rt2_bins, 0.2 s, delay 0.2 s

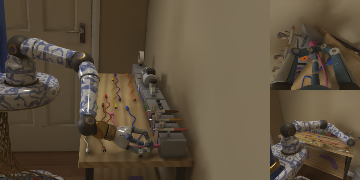R 620 -448 39, 95 0 -32, -32 1 -95, 2, tips 0 -5 143, 8 6 145, -9 8 145. Base. Camera 408 -1501 660, 12 93 -35, 99 -11 6

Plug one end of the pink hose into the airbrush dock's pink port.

0 128 128 128 128 128 128 255 128 129 127 126 127 126 129 127 126 128 128 128
